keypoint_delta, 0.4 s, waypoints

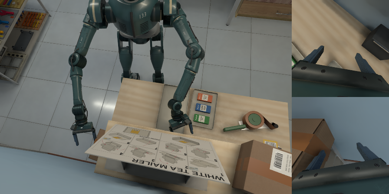R -442 1162 165, 9 59 -81, -99 1 -11, 100. L 140 1155 201, 25 70 -67, -93 -2 -37, 100. Base. Camera 1228, -6 93 36, 100 7 0

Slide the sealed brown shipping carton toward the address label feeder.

R530501490 L500500500 B500500500
